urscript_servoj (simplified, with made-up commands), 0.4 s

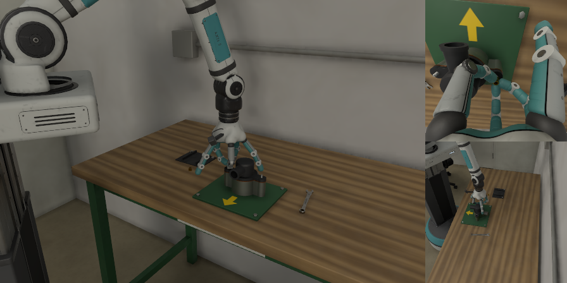R joints -10 49 110 0 21 -65, 530 86 74, 0 0 -100, 24 97 0, 7, tips 0 -11 132, 96 -31 142, 7 10 132, -7 9 132, -94 -31 143. Torso joints 866. Base. Camera 159 -820 546, 31 88 -37, 94 -34 -1
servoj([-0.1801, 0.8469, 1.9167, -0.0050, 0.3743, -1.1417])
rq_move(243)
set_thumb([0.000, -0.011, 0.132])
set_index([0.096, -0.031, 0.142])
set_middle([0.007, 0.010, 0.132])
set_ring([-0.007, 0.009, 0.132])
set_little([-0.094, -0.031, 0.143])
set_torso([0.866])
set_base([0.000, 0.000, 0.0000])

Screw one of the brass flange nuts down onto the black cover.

servoj([-0.1801, 0.8531, 1.9115, -0.0050, 0.3733, -1.1417])
rq_move(251)
set_thumb([0.000, -0.009, 0.131])
set_index([0.095, -0.031, 0.142])
set_middle([0.005, 0.007, 0.130])
set_ring([-0.005, 0.007, 0.130])
